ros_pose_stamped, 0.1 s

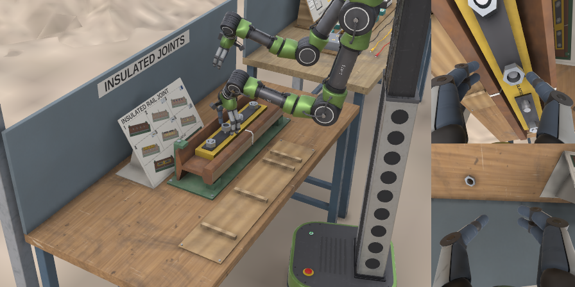R 633 -289 251, 31 0 -95, 17 98 5, 49, tips 0 -34 146, 12 33 147, -12 32 146. L 534 95 156, -1 1 -100, 67 -74 -1, 81, tips 0 50 146, 12 -48 147, -12 -48 147. Base. Camera 202 2179 1415, 15 -83 -54, -98 -18 0
right_pose: {position: {x: 0.6326, y: -0.2887, z: 0.2511}, orientation: {x: 0.088, y: 0.984, z: 0.013, w: 0.157}}
right_gripper: {position: 0.0494}
right_thumb: {thumb_x: 0.0000, thumb_y: -0.0340, thumb_z: 0.1457}
right_index: {index_x: 0.0115, index_y: 0.0327, index_z: 0.1466}
right_middle: {middle_x: -0.0115, middle_y: 0.0323, middle_z: 0.1462}
left_pose: {position: {x: 0.5341, y: 0.0951, z: 0.1555}, orientation: {x: -0.933, y: -0.359, z: 0.002, w: 0.004}}
left_gripper: {position: 0.0805}
left_thumb: {thumb_x: 0.0000, thumb_y: 0.0495, thumb_z: 0.1460}
left_index: {index_x: 0.0115, index_y: -0.0481, index_z: 0.1472}
left_middle: {middle_x: -0.0115, middle_y: -0.0481, middle_z: 0.1469}
base: {forward: 0.0000, left: 0.0000, turn_left: 0.000}

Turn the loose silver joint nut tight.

right_pose: {position: {x: 0.6329, y: -0.2887, z: 0.2509}, orientation: {x: 0.088, y: 0.984, z: 0.012, w: 0.157}}
right_gripper: {position: 0.0498}
right_thumb: {thumb_x: 0.0000, thumb_y: -0.0338, thumb_z: 0.1455}
right_index: {index_x: 0.0115, index_y: 0.0323, index_z: 0.1465}
right_middle: {middle_x: -0.0115, middle_y: 0.0326, middle_z: 0.1462}
left_pose: {position: {x: 0.5280, y: 0.1058, z: 0.1508}, orientation: {x: -0.917, y: -0.399, z: 0.003, w: 0.004}}
left_gripper: {position: 0.1097}
left_thumb: {thumb_x: 0.0000, thumb_y: 0.0637, thumb_z: 0.1460}
left_index: {index_x: 0.0115, index_y: -0.0633, index_z: 0.1471}
left_middle: {middle_x: -0.0115, middle_y: -0.0633, middle_z: 0.1468}
